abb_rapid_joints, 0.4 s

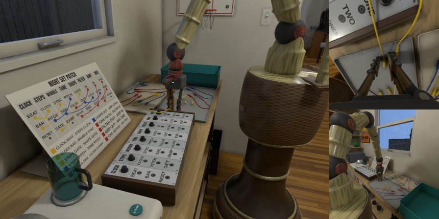R joints -5 26 33 95 -1 26 132, 563 50 864, 0 -1 -100, 81 -58 0, 24. Torso joints 287. Base. Camera 687 1012 1318, -7 -90 -42, -100 8 0
MoveAbsJ [-5.4,25.9,33.4,94.7,-0.7,25.7,131.6], vmax, fine, tool0;
g_MoveTo 24.1;
Set_torso [287.4];
Set_base [0.0,0.0,0.0];

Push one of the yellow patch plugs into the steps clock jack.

MoveAbsJ [-5.4,26.1,33.4,94.5,-0.8,25.6,131.8], vmax, fine, tool0;
g_MoveTo 0.1;
Set_base [0.1,0.1,0.0];
